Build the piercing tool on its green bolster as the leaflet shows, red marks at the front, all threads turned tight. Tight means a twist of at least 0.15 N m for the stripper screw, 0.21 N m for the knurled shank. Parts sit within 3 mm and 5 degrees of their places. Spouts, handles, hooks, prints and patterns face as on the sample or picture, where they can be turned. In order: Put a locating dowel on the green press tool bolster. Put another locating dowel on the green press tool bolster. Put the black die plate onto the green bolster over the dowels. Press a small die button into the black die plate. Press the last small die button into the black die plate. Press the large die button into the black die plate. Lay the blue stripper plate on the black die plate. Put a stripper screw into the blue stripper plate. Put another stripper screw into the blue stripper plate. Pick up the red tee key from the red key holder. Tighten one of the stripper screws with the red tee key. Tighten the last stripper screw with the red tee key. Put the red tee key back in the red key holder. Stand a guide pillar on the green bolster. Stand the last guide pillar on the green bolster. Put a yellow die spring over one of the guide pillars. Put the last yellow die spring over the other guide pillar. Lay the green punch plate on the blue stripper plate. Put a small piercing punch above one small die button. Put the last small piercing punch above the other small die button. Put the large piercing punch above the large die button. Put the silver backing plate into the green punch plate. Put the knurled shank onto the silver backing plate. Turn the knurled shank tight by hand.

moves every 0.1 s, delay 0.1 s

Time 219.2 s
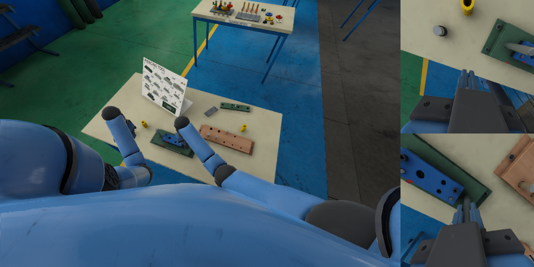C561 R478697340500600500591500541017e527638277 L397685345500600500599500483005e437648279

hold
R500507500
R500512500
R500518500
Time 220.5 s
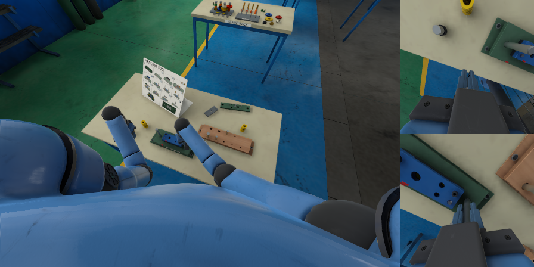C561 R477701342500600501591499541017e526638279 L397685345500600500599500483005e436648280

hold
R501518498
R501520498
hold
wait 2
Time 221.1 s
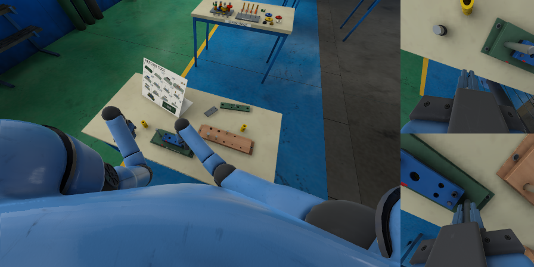C561 R477702342500600501591499541017e526638279 L397685345500600500599500483005e436648280

R501518498
R501520498
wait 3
R501512497
R501506497
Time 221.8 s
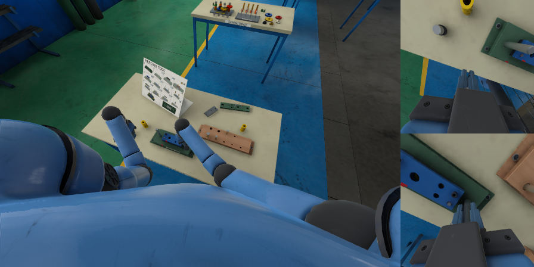C561 R477702342500600502591499541017e526638279 L397685346500600500599500483005e436648280

R501502497
R501499498
R501497498498500500500
R501496498
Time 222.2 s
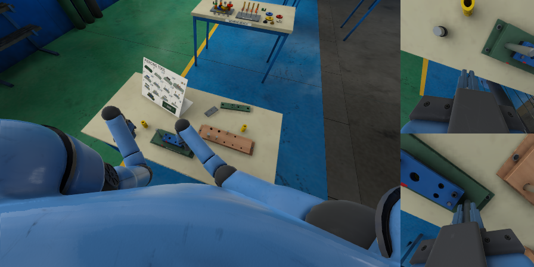C562 R478702340500600502591500541017e528639276 L397685345500600500599500483005e437648279

hold
hold
R501498498498500500510
R501499497498500500509
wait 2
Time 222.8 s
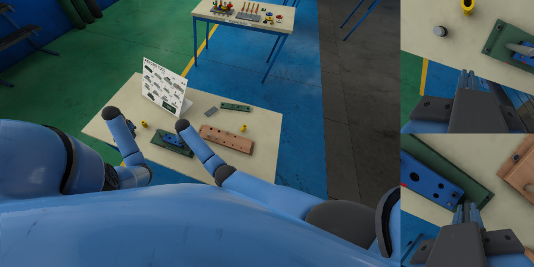C562 R478702340499600501591500541017e528638277 L397685345500600500599500483005e437648279

hold
hold
hold
hold
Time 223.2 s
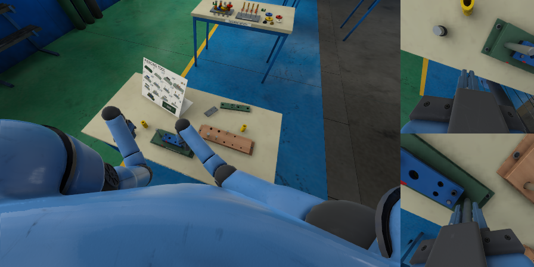C561 R478702340500600500591500541026e528638277 L397685345500600500599500483005e437648279

R500500500
hold
hold
R500494500
R500487500
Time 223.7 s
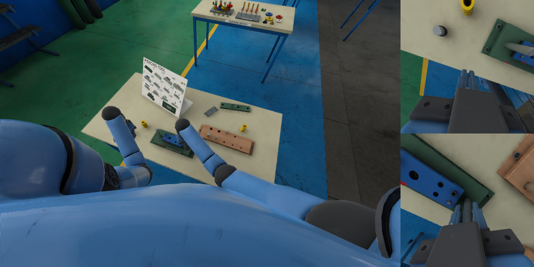C561 R478702340500600500591500541026e527638277 L397685345500600500599500483005e437648279

R500477500
R500469499
R500464500
R504465501500500500528
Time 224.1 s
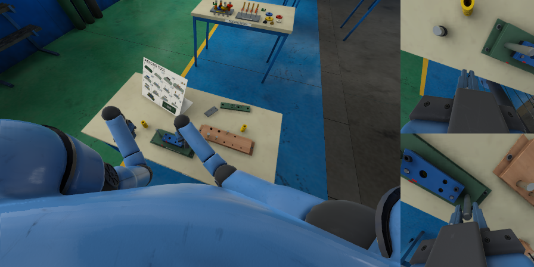C562 R478692340500600500591500541026e528638277 L397685345500600500599500483005e437648279

R522475508500499500500
R542488515500498500500
R555498519500497500500
R559503520500496499500
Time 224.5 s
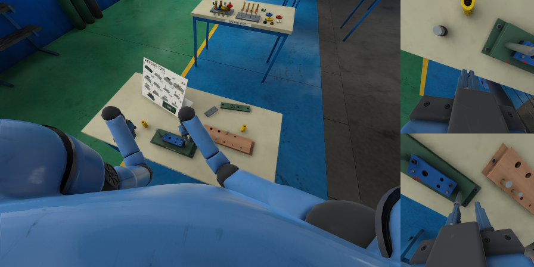C561 R488681344499600500591501542043e532639278 L397685345500600500599500483005e437648279

R559506520500497499500
R558507519500497500500
R558508519500497500500
R557509520500497499500
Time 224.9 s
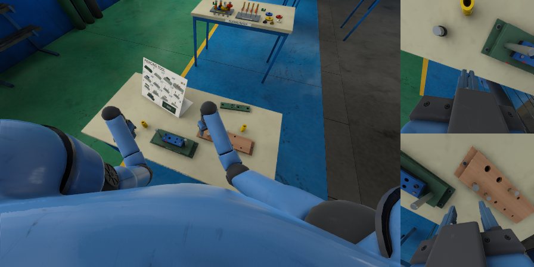C562 R513683352499600500588501547054e541641279 L397685345500600500599500483005e437648279

R557509520500497499500
R558509520500497499500
R558510520500497499500
R558510520500497499500
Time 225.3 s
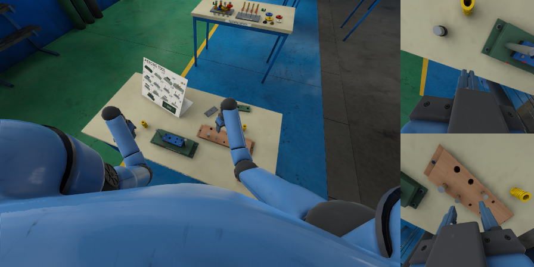C561 R539688361499600499586501551054e550640283 L397685345500600500599500483005e437648279

R558511519501497500500
R556511519501497500500
R553513518500497499500
R548514517500498499500
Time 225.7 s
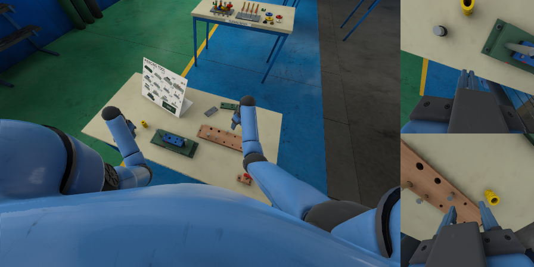C561 R564693370499600499583501555054e560636291 L397685345500600500599500483005e437648279

R533513512
R518510507501499500500
R507506503
hold
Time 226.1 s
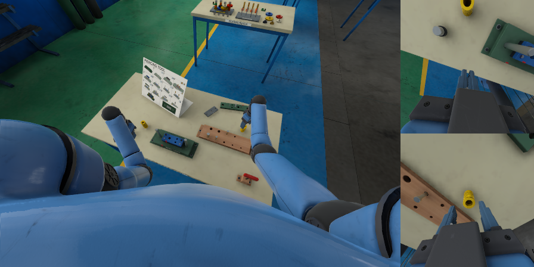C562 R579698375499600499582501557054e566630297 L397685345500600500599500483005e437648279

hold
hold
hold
hold
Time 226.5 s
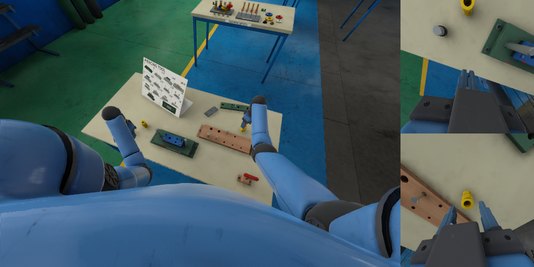C561 R580699376500600500582500558054e567630298 L397685345500600500599500483005e437648279

hold
R500505500
R499511500
R499519500
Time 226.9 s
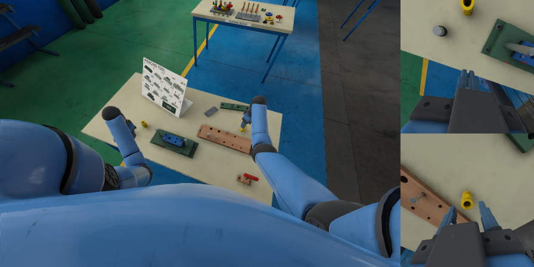C562 R580700376500600500582500557054e566630298 L397685345500600500599500483005e437648279

R500524501
R500521501
R500515501500500500472
R500508500
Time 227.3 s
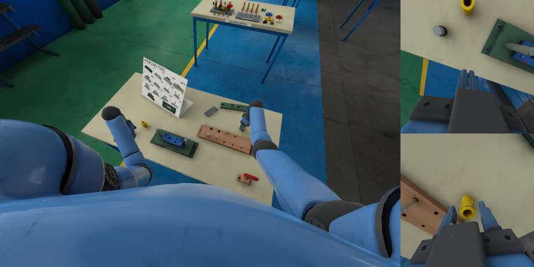C561 R580709376500600500582501557054e567628301 L397685345500600500599500483005e437648279

R500503500
hold
hold
hold
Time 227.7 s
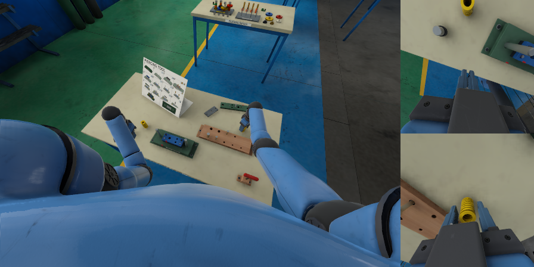C561 R580711376500600499582501557040e567626302 L397685345500600500599500483005e437648279

hold
hold
R500495500500500500493
R499488500
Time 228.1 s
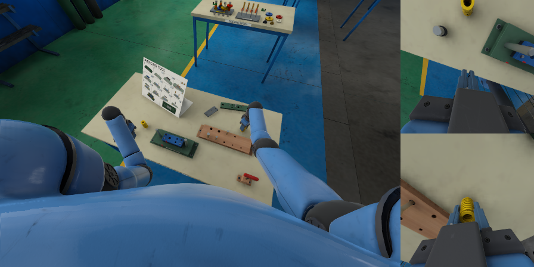C562 R580711376500600499582501557031e567626302 L397685345500600500599500483005e437648279

R493474498500499500500
R484462495
R470460489500497500504
R458463485500496500500
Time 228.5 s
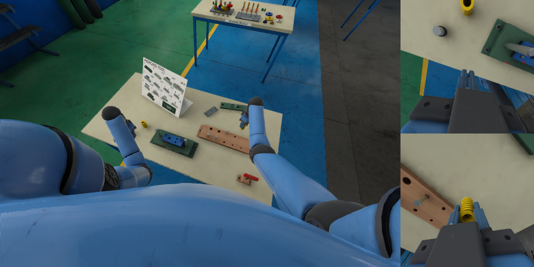C562 R575699374500600500581500559031e565631297 L397685345500600500599500483005e437648279

R450469483500496500500
R446474482499495500500
R444479482499494500500
R443483482500495500500
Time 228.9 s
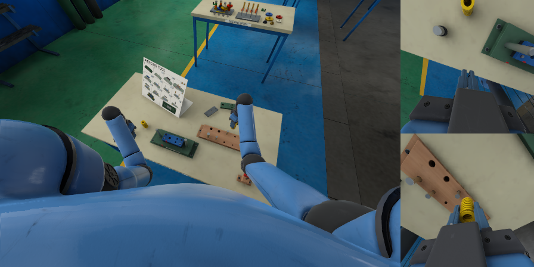C561 R553686367500600500576500564031e556637289 L397685345500600500599500483005e437648279

R442485481500495500500
R441486480499495500500
R441487481499495501500
R442489481500494501500
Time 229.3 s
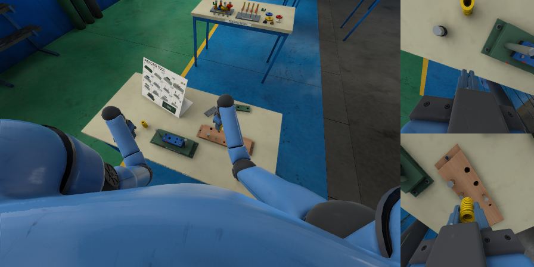C561 R528680359501600500571500570031e547640284 L397685345500600500599500483005e437648279

R442489481500494500500
R442489481500495500500
R442490481500495501500
R443491481500495501500
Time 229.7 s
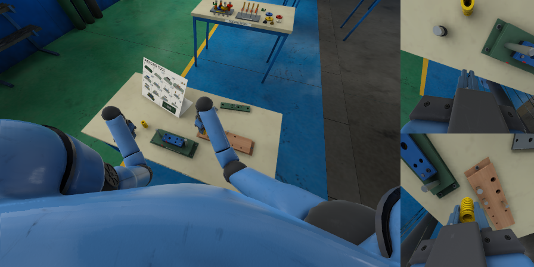C562 R502675350501600500565499576031e537639281 L397685345500600500599500483005e437648279

R445493482500495500500
R451497484500495500500
R465501488
R481503493500498501500
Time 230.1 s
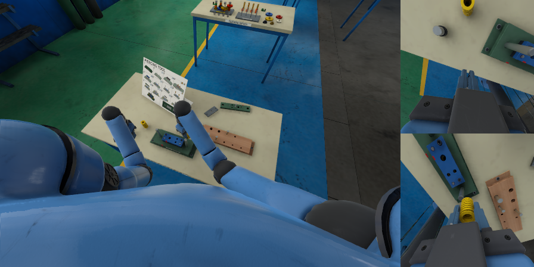C561 R480673343501600500559499580031e527636281 L397685345500600500599500483005e437648279

R492503497
hold
R500500500
hold
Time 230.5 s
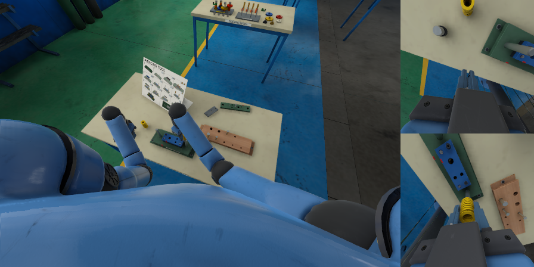C562 R476674341500600500559500581031e524635280 L397685345500600500599500483005e437648279

hold
hold
hold
hold
R505505498
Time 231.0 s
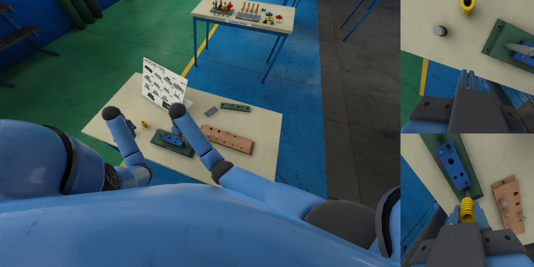C562 R476674341500600500559500581031e524635281 L397685345500600500599500483005e437648279

R507511496
R505513497
R502511499
R501507499
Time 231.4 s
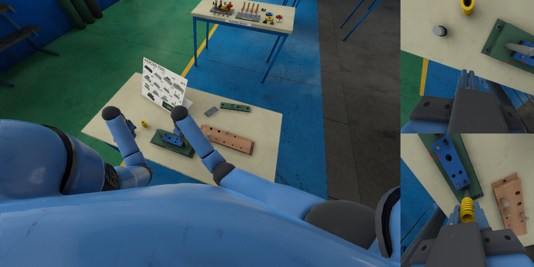C562 R478678341500600500559500581031e526637279 L397685345500600500599500483005e437648279

hold
hold
hold
R500505500
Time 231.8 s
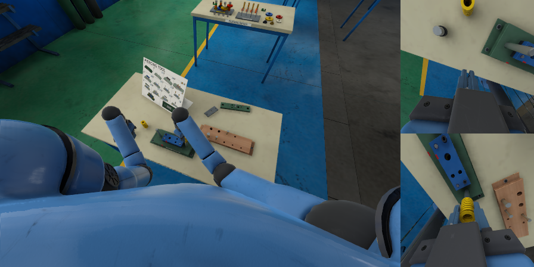C562 R478680340500600500559500581031e527637278 L397685345500600500599500483005e437648279

R500512500
R500521499
R500528500
R500531500
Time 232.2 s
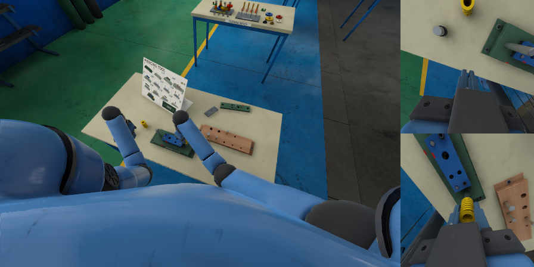C561 R478688340500600500559500581031e527638278 L397685345500600500599500483005e437648279

R500530500
R500526499500500500500
R500521499
R500515500
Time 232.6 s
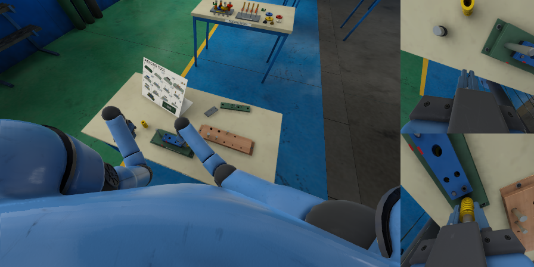C562 R478700340501600500559500581031e527638277 L397685345500600500599500483005e437648279

R500510500
R500504500
hold
hold
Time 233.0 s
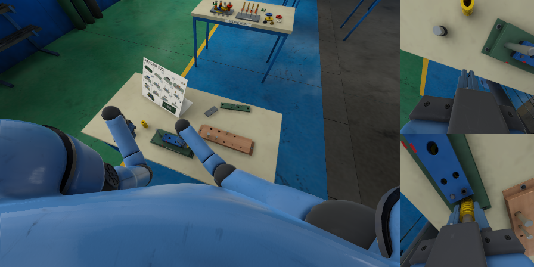C561 R478704341500600500559500581031e527638278 L397685345500600500599500483005e437648279

hold
R500501500500500500513
R500500500
R500499500
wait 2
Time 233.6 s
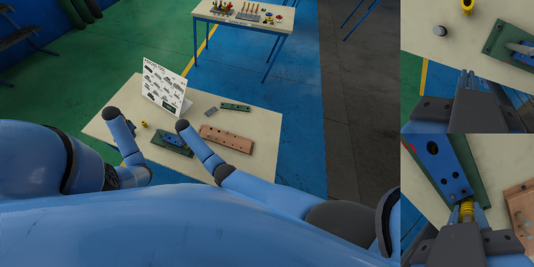C561 R478704340500600500559500581038e527638278 L397685345500600500599500483005e437648279

R500499499
hold
hold
hold
hold
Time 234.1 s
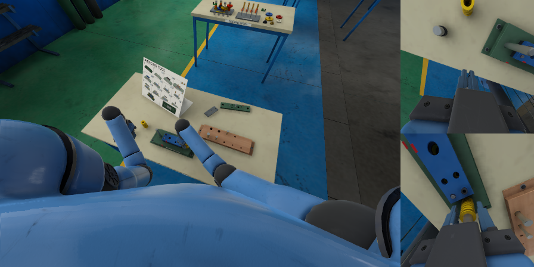C561 R478703340500600500559500581044e527638278 L397685345500600500599500483005e437648279

R501494500 L500502506500496500540
R501488500 L500505515500491500540
R500479500 L500509528500483500540
R503473498500501500500 L500513540500475500540
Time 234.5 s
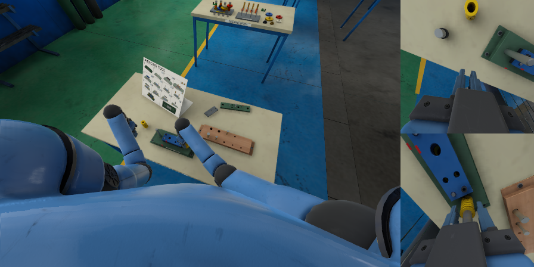C561 R478700340500600500559500581044e527638278 L397687350500600500600500493021e436647281

R518476490500505500500 L500517550500470500500
R536485480499509500500 L499518553501468501500
R548494474499511500500 L500516550501468501500
R553501471500512500500 L501513544501472500500
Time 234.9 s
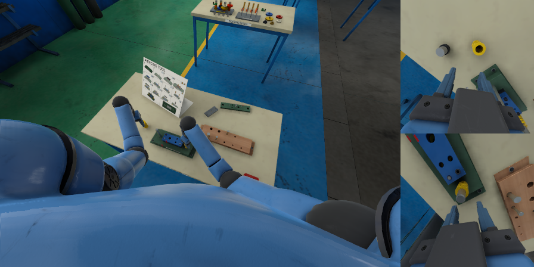C562 R489691334500600500566500575044e534642271 L397694371500600499593501537053e432640296

R555505472500513499500 L501509532501480500500
R556505476500513499500 L500506520501487500500
R558503484499514499500 L499503509
R560500494499515500500 L500500502501498500500
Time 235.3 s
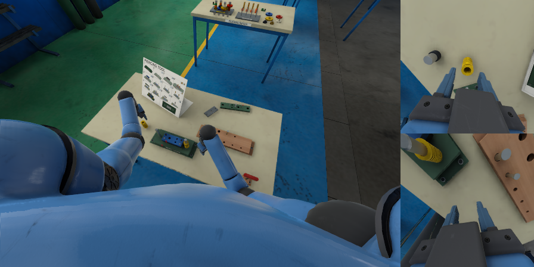C561 R513692324500600500579500561044e547649256 L397698383500600499579500561053e427631310

R559496504500515500500 L500500500
R559494511500515499500 L500500500
R558492518500515499500
R556491523500514499500
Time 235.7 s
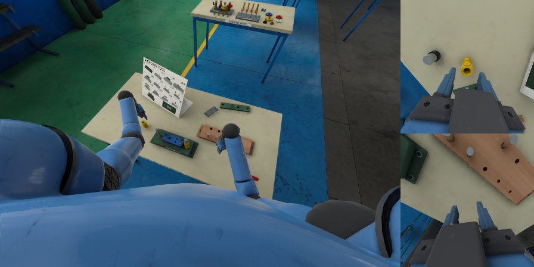C561 R538690327500600500591500542044e554651251 L397698384500600500579500562053e428631310

R554490526500514499500
R553489528500513499500
R549488528500512499500
R544489527500511499500
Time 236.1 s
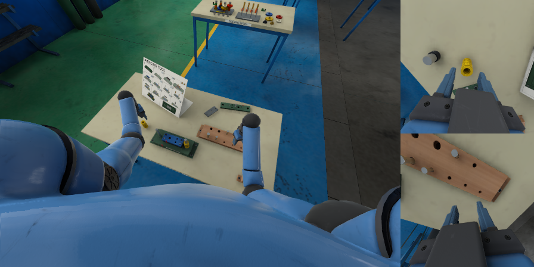C562 R561686338500600500597500523044e557649260 L397698384500600500579500562053e428631310

R532492521500508499500
R519495513500505500500
R509497506
hold
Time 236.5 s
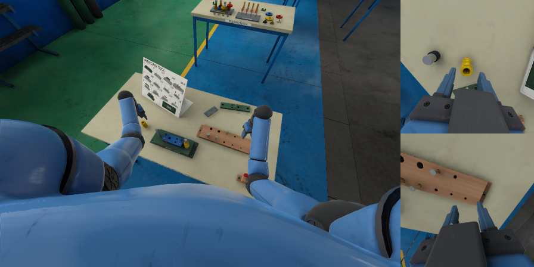C562 R573683346499600500599501512044e561646270 L397698383500600500579500562053e427631310

hold
hold
hold
hold
hold
